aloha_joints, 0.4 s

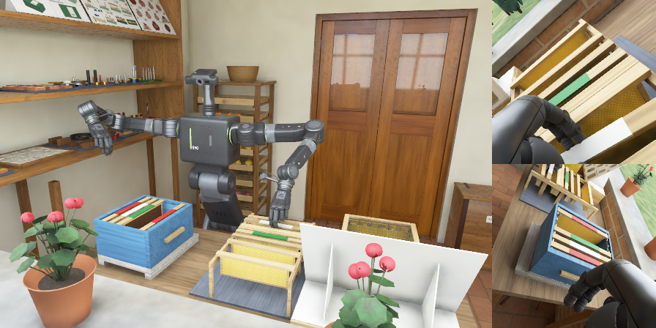R joints 96 83 -74 103 123 -86 -45, 357 -362 372, 0 0 -100, 34 94 0, 28, tips 15 25 124, 23 67 126, 7 68 125, -10 40 66, -21 39 59. L joints 63 105 -89 118 61 -28 34, 336 486 155, 5 0 -100, -100 -4 -5, 16, tips 14 -31 124, 24 -61 125, 6 -63 125, -10 -40 60, -21 -40 54. Torso joints 383. Base. Camera 1606 874 785, -89 -37 -27, -38 92 1
[1.105, 1.831, -1.551, 2.059, 1.066, -0.493, 0.588, 0.17, 0.014, -0.031, 0.124, 0.024, -0.061, 0.125, 0.006, -0.063, 0.125, -0.010, -0.040, 0.060, -0.021, -0.040, 0.054, 1.682, 1.456, -1.297, 1.797, 2.150, -1.494, -0.790, 0.29, 0.015, 0.025, 0.124, 0.023, 0.067, 0.126, 0.007, 0.068, 0.125, -0.010, 0.040, 0.066, -0.021, 0.039, 0.059, 0.383, 0.000, 0.000, 0.000]

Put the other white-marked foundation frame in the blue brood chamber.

[1.106, 1.848, -1.520, 2.071, 1.112, -0.515, 0.553, 0.02, 0.018, -0.059, 0.113, 0.022, -0.047, 0.120, 0.005, -0.050, 0.119, -0.010, -0.042, 0.056, -0.022, -0.042, 0.051, 1.682, 1.457, -1.297, 1.797, 2.150, -1.494, -0.790, 0.29, 0.015, 0.025, 0.124, 0.023, 0.067, 0.126, 0.007, 0.068, 0.125, -0.010, 0.040, 0.066, -0.022, 0.040, 0.059, 0.383, 0.000, 0.000, 0.000]
